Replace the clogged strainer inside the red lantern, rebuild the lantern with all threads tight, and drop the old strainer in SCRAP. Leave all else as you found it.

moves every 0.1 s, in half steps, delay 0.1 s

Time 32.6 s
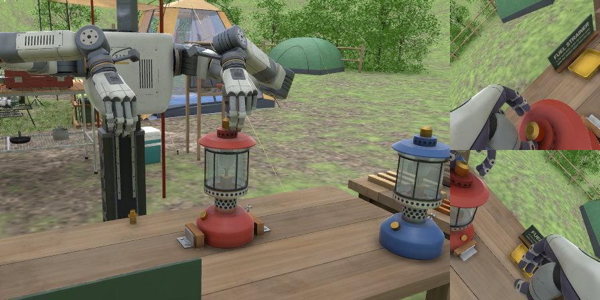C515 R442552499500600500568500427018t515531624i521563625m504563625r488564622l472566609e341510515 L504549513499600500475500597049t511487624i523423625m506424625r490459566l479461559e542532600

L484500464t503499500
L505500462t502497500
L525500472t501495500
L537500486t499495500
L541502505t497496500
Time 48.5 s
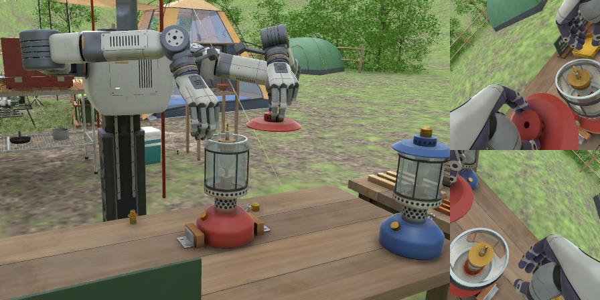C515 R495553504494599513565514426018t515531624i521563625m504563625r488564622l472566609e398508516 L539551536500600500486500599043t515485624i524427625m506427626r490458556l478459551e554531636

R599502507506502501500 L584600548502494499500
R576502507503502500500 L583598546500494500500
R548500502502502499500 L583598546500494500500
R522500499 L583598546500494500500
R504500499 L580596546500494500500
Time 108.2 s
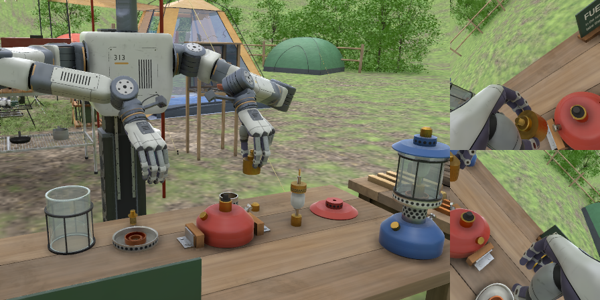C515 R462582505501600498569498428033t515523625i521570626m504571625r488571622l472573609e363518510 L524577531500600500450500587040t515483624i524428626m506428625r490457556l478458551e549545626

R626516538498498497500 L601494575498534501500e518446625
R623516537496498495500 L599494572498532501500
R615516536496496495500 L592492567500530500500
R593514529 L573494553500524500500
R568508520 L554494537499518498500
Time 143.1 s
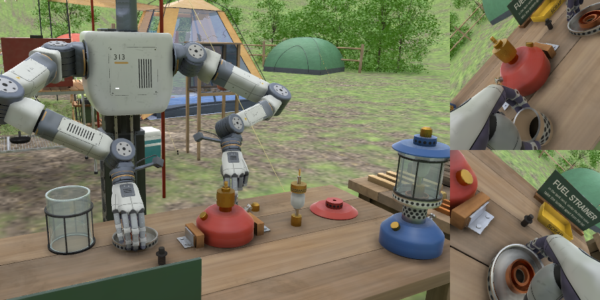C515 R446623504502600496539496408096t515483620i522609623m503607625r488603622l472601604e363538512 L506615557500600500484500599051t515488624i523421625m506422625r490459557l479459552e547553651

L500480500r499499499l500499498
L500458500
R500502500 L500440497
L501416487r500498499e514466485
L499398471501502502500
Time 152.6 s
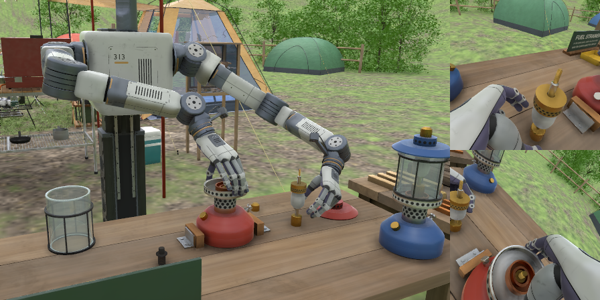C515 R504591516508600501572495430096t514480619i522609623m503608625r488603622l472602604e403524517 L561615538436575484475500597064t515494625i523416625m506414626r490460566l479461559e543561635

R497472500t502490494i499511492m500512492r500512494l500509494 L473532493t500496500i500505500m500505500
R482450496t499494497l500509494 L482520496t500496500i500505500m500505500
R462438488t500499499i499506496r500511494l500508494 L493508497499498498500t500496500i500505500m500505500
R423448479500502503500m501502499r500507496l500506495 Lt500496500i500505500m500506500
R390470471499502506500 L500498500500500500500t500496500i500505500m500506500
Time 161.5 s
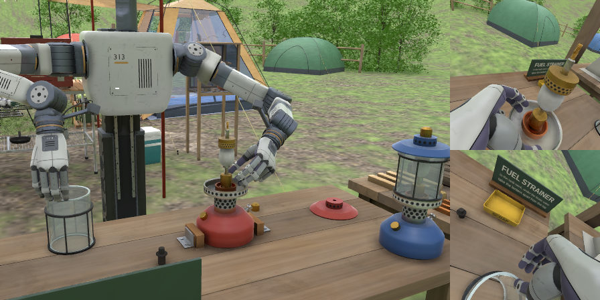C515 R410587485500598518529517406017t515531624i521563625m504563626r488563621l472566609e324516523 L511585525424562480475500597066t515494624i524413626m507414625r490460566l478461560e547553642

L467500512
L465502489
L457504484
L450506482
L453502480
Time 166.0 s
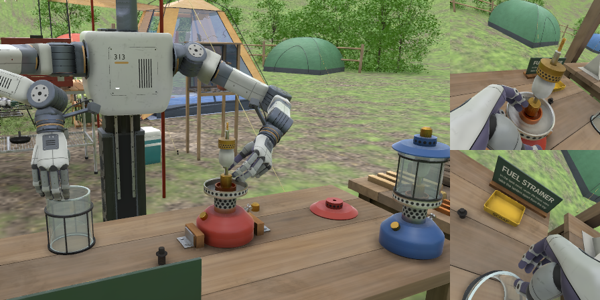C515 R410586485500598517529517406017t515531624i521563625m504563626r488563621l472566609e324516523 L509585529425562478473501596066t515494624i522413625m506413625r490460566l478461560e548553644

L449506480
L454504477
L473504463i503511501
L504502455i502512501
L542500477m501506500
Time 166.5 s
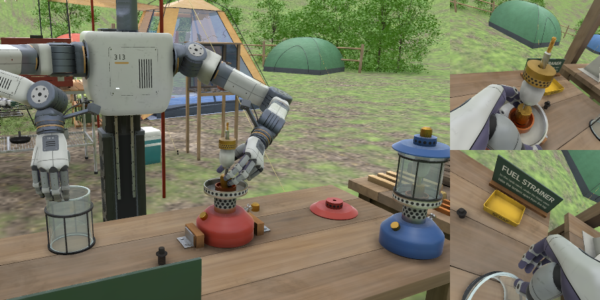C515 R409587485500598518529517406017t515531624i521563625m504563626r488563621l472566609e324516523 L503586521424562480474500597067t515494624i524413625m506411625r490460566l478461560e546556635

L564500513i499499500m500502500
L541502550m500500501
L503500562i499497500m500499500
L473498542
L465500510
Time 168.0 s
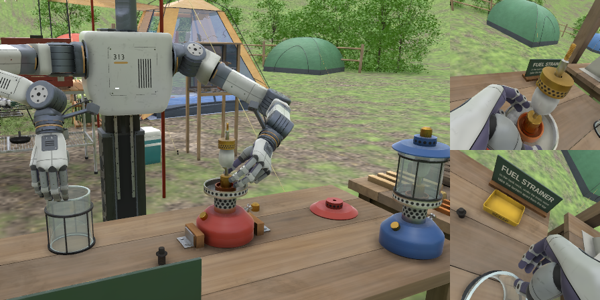C515 R409587485500598518529517406017t515531624i521563625m504563626r488563621l472566609e324516523 L511586522424562480475500597065t515494624i525415625m506414625r490460566l478461560e546555639

L473498542
L465498510
L465502489
L456504483i502500500
L449506480
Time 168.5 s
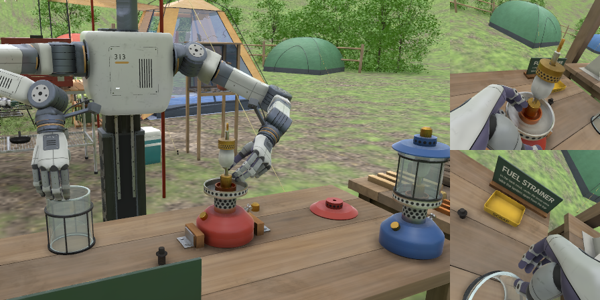C515 R410586485500598517529517406017t515531624i521563625m504563626r488563621l472566609e324516523 L508586528425562478472501596068t515494624i521409625m506413625r490460566l478461560e547554643

L452504475i503507501
L472504461i503511501e490512453
L503502453i502513501
L544500476m501506501
L562500514i499499500m500501500
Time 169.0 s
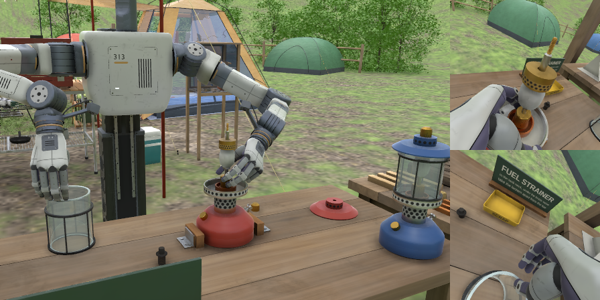C515 R409587485500598517529517406017t515531624i521563625m504563626r488563621l472566609e324516523 L504586519424562480475500597065t515494624i525416625m506412625r490460566l478461560e545556634

L541502550i499497500
L501500563i499497500
L473498542
L465498510
L465502489
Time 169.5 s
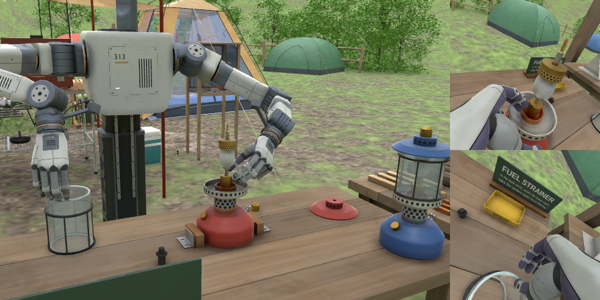C515 R409586485500598517529517406017t515531624i521563625m504563626r488563621l472566609e324516523 L509586529425562479474501597066t515494624i522412625m506413625r490460566l478461560e547554644

L457504484
L449506480
L455504476i503507501
L472504461i503510502m501502501
L499502451i503513502m501506501e490510445
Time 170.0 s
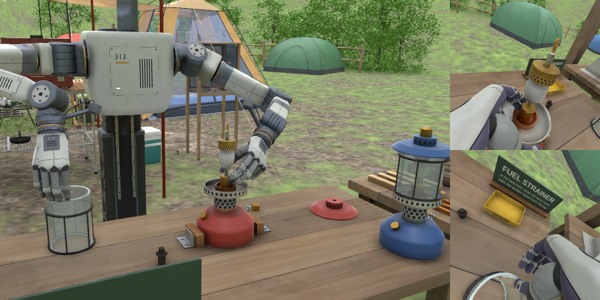C515 R410587485500598518529517406017t515531624i521563625m504563626r488563621l472566609e324516523 L503586524425562478473501596072t515494624i523406625m506407625r490460566l478461560e546556638

L515500462m501505500
L512500482i499500500m500501500
Li499497499
Li499497499m500499500
hold
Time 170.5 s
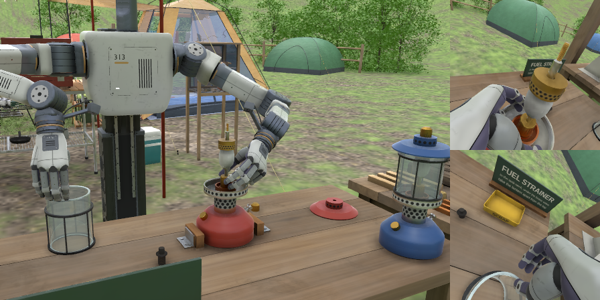C515 R410587485500598518529517406017t515531624i521563625m504563626r488563621l472566609e324516523 L505586518424562480475500597065t515494624i524414626m506413625r490460566l478461560e545556633

hold
L531500515
L555500535
L540500555
L503500562
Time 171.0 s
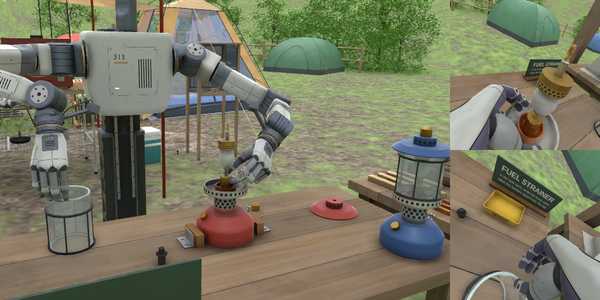C515 R409587485500598518529517406017t515531624i521563625m504563626r488563621l472566609e324516523 L511586522424562480475500597066t515494624i524413625m507413625r490460566l478461560e547555639

L475500540
L467500509
L465502489
L457504484
L449506480
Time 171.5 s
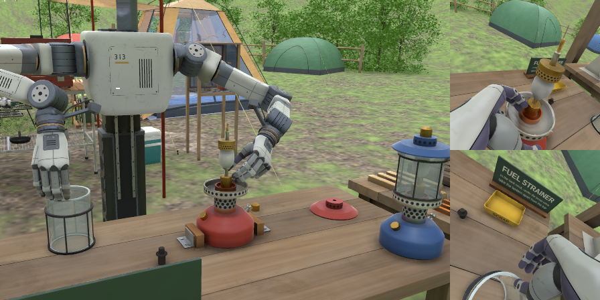C515 R410586485500598517529517406017t515531624i521563625m504563626r488563621l472566609e324516523 L508586528425562478472501596067t515494624i521411624m507413625r490460566l478461560e547554643

L450504475
L468504459i505507502
L489504447503506500500i503510502
L504502458504494495500i502507501m501503501
L509498481505478489500i500501500m500501500
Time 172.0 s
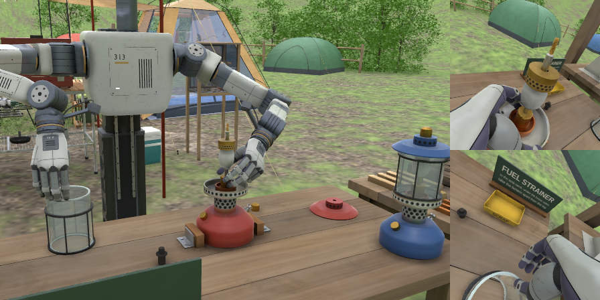C515 R409587485500598518529517406017t515531624i521563625m504563626r488563621l472566609e323516523 L503586519425562479473500596066t515494624i524414626m506412625r490460566l478461560e545556634

L503498500506466484500i499498500
L500494503507462483500
L496492498508460484500
L496494495507462485500
L499498496505474489500e491514491
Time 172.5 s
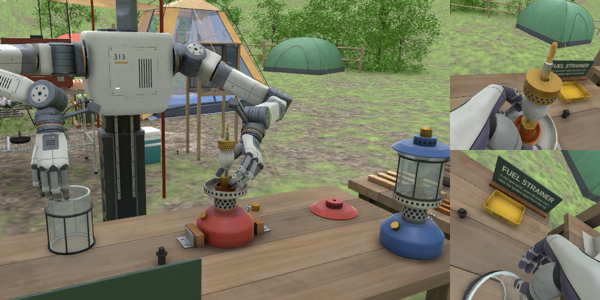C515 R409586485500598517529517406017t515531624i521563625m504563626r488563621l472566609e324516523 L505586517442573464446499584066t515494624i524413626m506413625r490460566l478461560e545557634

L502498499502488496500
hold
L501500502500500500500
hold
Lt500495500i500503499m500505500
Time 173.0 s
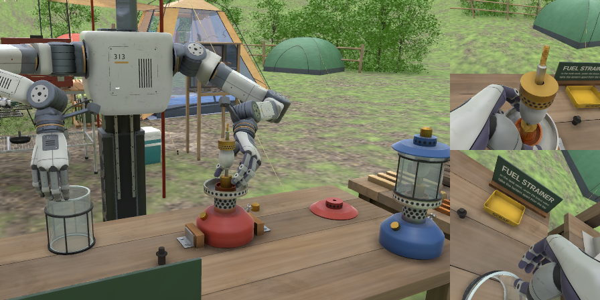C515 R409587485500598518529517406017t515531624i521563625m504563626r488563621l472566609e324516523 L505586517448575460439500579066t515494624i524413626m506413625r490460566l478461560e545557634

hold
L500500500500498500500t500495500i500504500m500505500
Lt500495500i500505500m500505500
L499500498500500500500i500505500m500505500
Lt500496500i500505500m500505500
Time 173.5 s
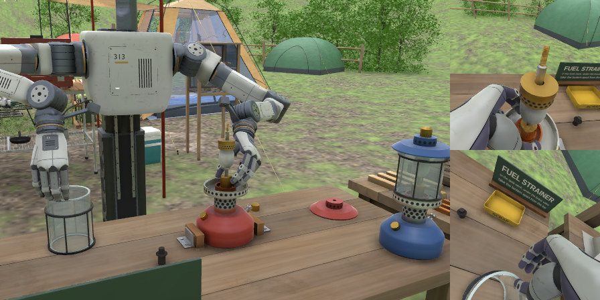C515 R409587485500598518529517406017t515531624i521563625m504563626r488563621l472566609e324516523 L505586517448575460439500579051t515487624i524420625m506421625r490460566l478461560e545557634

Lt500496500i500505500m500505500
Lt500496500i500505500m500505500
Lt500496500i500505500m500505500
Lt499496500i500505500m500505500
Lt499496500i500505500m500505500
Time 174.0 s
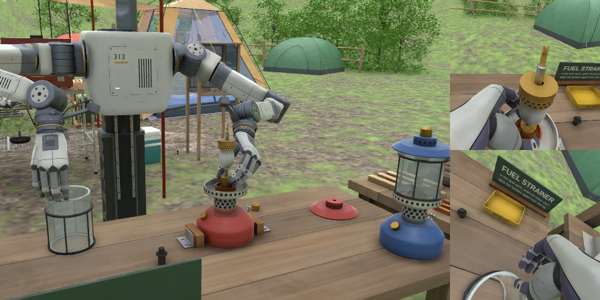C515 R409587485500598518529517406017t515531624i521563625m504563626r488563621l472566609e324516523 L505586517448575460439500579037t515481624i524428625m506429625r490460566l478461560e545557634

Lt500496500i500505500m500505500
Lt500496500i500505500m500505500
Lt500496500i500505500m500505500
Lt500495500i500505500m500505500
Lt500501500i500505500m500500499
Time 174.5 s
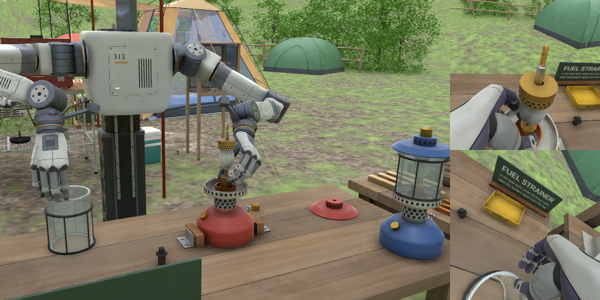C515 R409587485500598518529517406017t515531624i521563625m504563626r488563621l472566609e324516523 L505586517448575460439500579026t515476625i524436625m506436626r490460566l478461560e545557634

Lt500501500i500505500
Lt501487498i499504499m500507498r500500499l500500499
Lt503468490i498512495m499515495r500500497l501500498
Lt504461484i497516493m499518492l501500497
Lr500500497
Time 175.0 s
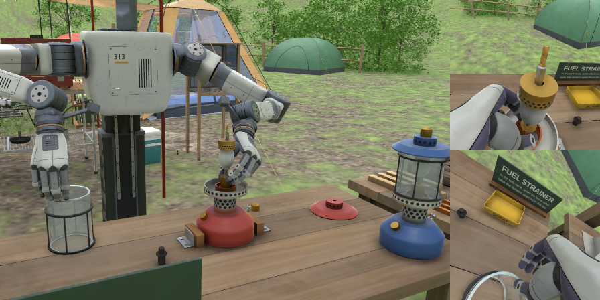C515 R409587485500598517529517406017t515531624i521563625m504563626r488563621l472566609e324516523 L505586517448575460439500579022t515474624i523438625m506437625r490460564l479461558e545557634

Li497518493m499519492r500500497l501500497
Li498518493r500500497
Lr500500497l500500498
Lt505459482i497520492m500521490r500500497l500500498
Lt506455478i496522491m500523488l500500498
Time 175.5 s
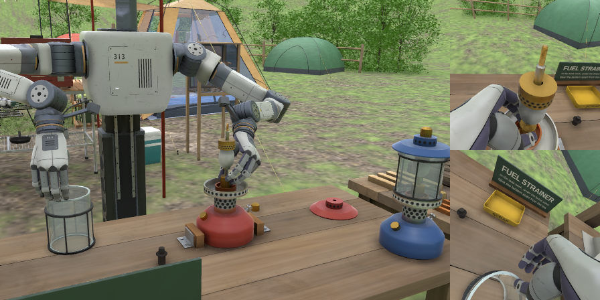C515 R409587485500598517529517406017t515531624i521563625m504563626r488563621l472566609e324516523 L505585517448575460439500579021t515474624i523438625m502438625r490460559l479460554e545557634

L503502500t507452474i496525489m502525486r500499498l500499498
hold
L499500498500510500500t504452474l500499499
L499498496500522500500i493523489r499499499l500499499
L499498496500532500500
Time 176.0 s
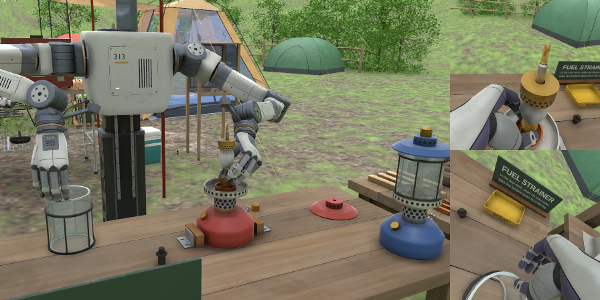C515 R409587485500598517529517406017t515531624i521563625m504563626r488563621l472566609e324516523 L505586517446576464444500583021t517474624i524438625m507438625r490459557l478459552e546555633

L499500496500534500500
L500500497500536500500t502454477i502524490m499522489r500499499l500499499
L499500498500536500500t499460483i503519493m499517492
L502502499501536502500t499460482r500498499
L502502499501534502500t500455478i504522491m502519490
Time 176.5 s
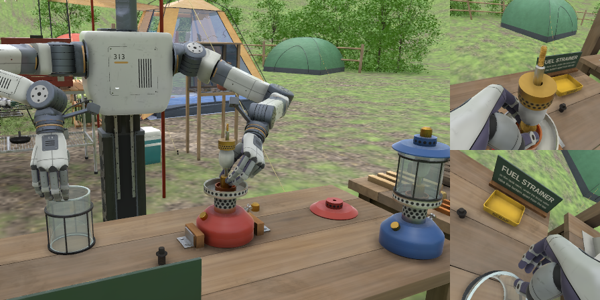C515 R409587485500598518529517406017t515531624i521563625m504563626r488563621l472566609e324516523 L505586516438576480471501596021t518475625i520438625m504439624r490458556l478458551e547550630

L500500497501534502500t500452475i500523490m500521489
L502500499503536500500t500450473m502522489
L502500499503528500500t499450473
L501498502501516502500i499522490m498522489
hold
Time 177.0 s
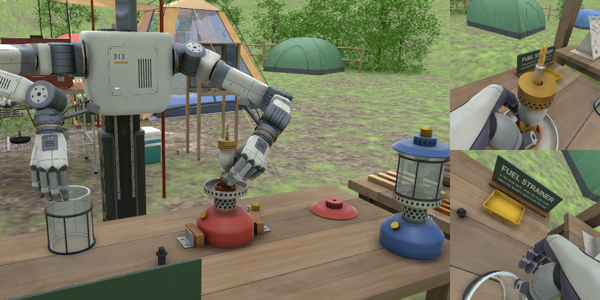C515 R409587485500598518529517406017t515531624i521563625m504563626r488563621l472566609e324516523 L504586516434575495493501600020t519475625i520440624m506439624r490457556l478458551e546552624

hold
L501500502500500500500t497451473
hold
hold
hold
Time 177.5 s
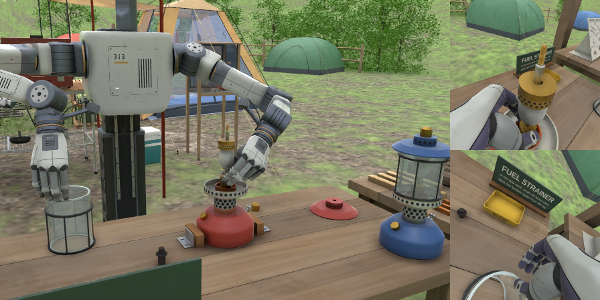C515 R409587485500598518529517406017t515531624i521563625m504563626r488563621l472566609e324516523 L504586516434575494493502600020t519475625i520440624m506439624r490457556l478458551e546552625

Lt496450473
L500500500500500500500
hold
Lt495450473
hold
R500508500 Lt497465486i501515494m499515494
R500528503 L504500502503504500500t498491498i501503499m500504499
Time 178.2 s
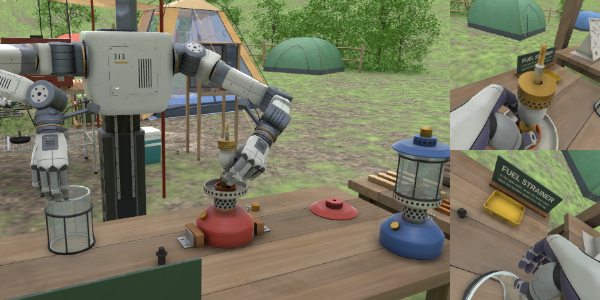C515 R409587485500598517529517406017t515531624i521563625m504563626r488563621l472566609e324516523 L504586516434575493492502600020t518475625i521440624m506439624r490457556l478458551e546552625

R501550504 L505500504504506499500t500502500i499498500m500499500
R500564503 Lt500503500i498497500m501497500
R500562503 L505496504t499506499i498494500m500494500r500501501l500501501
R498552501 L511488502t498511499i500484500m501485500r500502504l500502503
R500536500 L522476504t497507499i502482500m501486500l501502505
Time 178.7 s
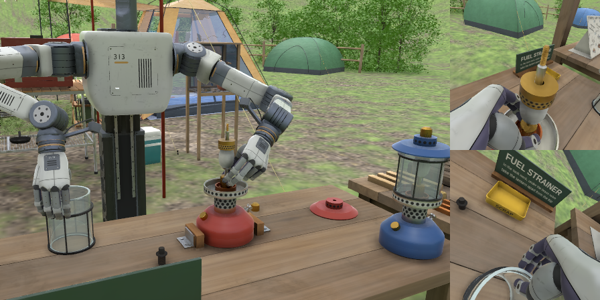C515 R409600486500598518529517406017t515531624i521563625m504563626r488563621l472566609e325520522 L505585516434575496494500600032t518480624i520433625m506433624r490458556l478458551e546552624

R500518500 L539464509499500496500t498502500i503492500m500493500r500501506l501501503
L558458519500500490500i503501500r500501505l501502503
L578462543502498479500t499498500r500501504l501502503
L590474563503496466500r500500502
R500500500 L595490580502494459500m500500501r500500502l500500502
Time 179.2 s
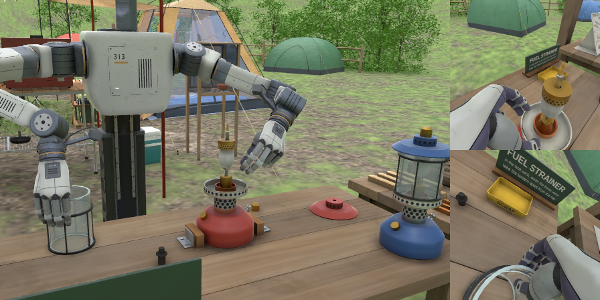C515 R409603486500598518529517406017t515531624i521563625m504563626r488563621l472566609e326522522 L519577522443582496493500600046t515484624i524423625m506423625r490460564l479462557e549546629

L592500584504494455500r500500502e522448585
L592506587505494452500
L591506585505494452500l500499501
L586508581506494456500
L577508573506494461500
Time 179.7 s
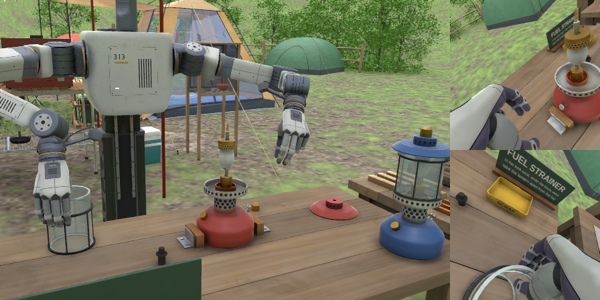C515 R409603486500598518529517406017t515531624i521563625m504563626r488563621l472566609e326522522 L544578544479598497488501599046t515484624i524423625m506423626r490460566l478461559e554534650

L562506559504496468500
L544504540504498478500
L522502521503498488500
hold
hold
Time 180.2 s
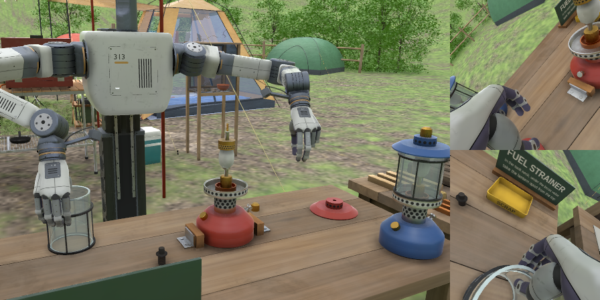C515 R409603486500598518529517406017t515531624i521563625m504563626r488563621l472566609e326522522 L557579555500600500484500599046t515484624i524423625m506423626r490460566l478461560e553528661

hold
R500498503t500505500i500496500m500495500r500495500l500494500
R501498504
R500500503500498500500t500505500i500495500m500494500r500495500l501494500
Rt500504500i500495500m500494500r500495500l501494500
Rt500504500i500495500m500494500r500495500l500494500
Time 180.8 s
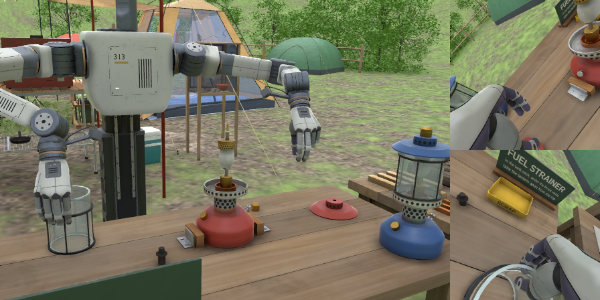C515 R409603486500598517530517406007t515536624i521558625m504557626r488558622l472559609e326522522 L556579555500600500484500599046t515484624i524423625m506423626r490460566l478461560e553528661

Rt500504500i500495500m500497499r500495500l500495500
Rt500504500i500495500m500500499r500496500
Rt500507498i500496499m500497499r500494500l500496500
Rt502523490i499488494m500493497
R500500500t503528486i499485492m500491496
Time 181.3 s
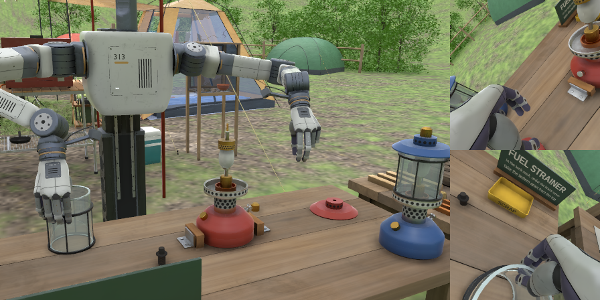C515 R409603486500598518530517406000t515540625i521554626m504553625r487549622l472551610e326522522 L556579555500600500484500599046t515484624i524423625m506423626r490460566l478461560e553528661

Rt504530484i499482491m500492496
Rt504531482i499481490m501491495
Rt504530483
Rr501495498
Ri500480491m501490495
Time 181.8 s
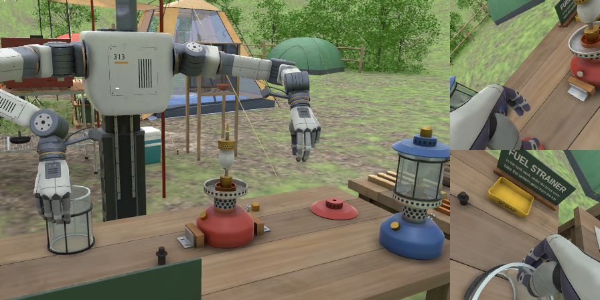C515 R409603486500598517530517406000t515543623i519554625m504552625r487548622l472550610e326522522 L556579555500600500484500599046t515484624i524423625m506423626r490460566l478461560e553528661

Rr501498498
Rr500501500
R501496502
Rr500498499
hold
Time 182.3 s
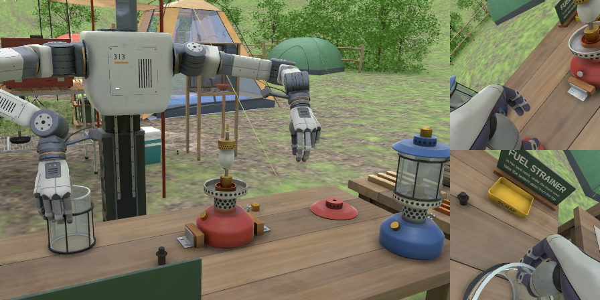C515 R409603486500598517530517406000t516542623i523553625m505552625r488546621l472550610e326522522 L556579555500600500484500599046t515484624i524423625m506423626r490460566l478461560e553528661

hold
R500488500 L516514506t500512500i500487500m500488499
R503476500 L534532510500498500500t500516500i500484500m500484499
R511456502 L556552516500496500500i500487500m500487500
R525438507501498502500t504533481i497480490m500489494 L570562521498494501500
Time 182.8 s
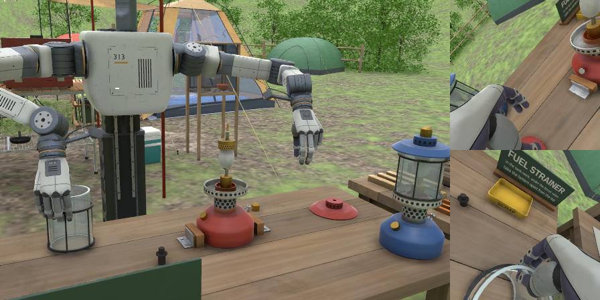C515 R409601486500599517530516406000t516542623i523553625m505552625r488545620l472550610e326522522 L560582556500600500484500599066t515493624i524412625m506412625r490460566l478461560e553529662

R550420511501494502500t505537477i496478488m500488493e527468486 L580572526498492501500t500502500
R574412513503492500500t506540473i497475486m501486492r501498499e550460474 L586578527500492500500
R591408516502490499500t507542471i498474485e562458470 L584576524500494500500
R596410517500490500500t507541472e572460470 L580570521499494498500
R598410520501490502500i498473485e581460472 L566556519499494498500
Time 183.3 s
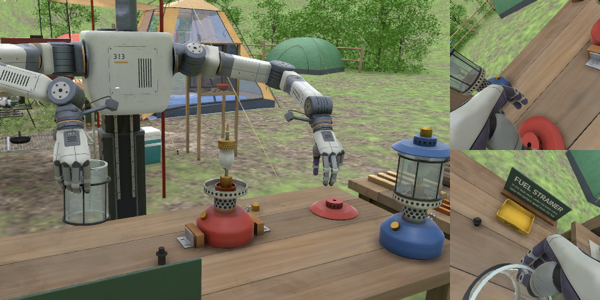C515 R425580489499598517535517408000t515542623i521553625m502551624r489544620l472550610e337512516 L581601562499600500478500598078t515500624i524407625m506407625r490460566l478461560e552533661

R598412520501490502500e584456476 L546542516
R598410520502488499500 L524522510
R598408520502488499500 L508508501500498500500
R598410520503488500500
R597412519500490500500
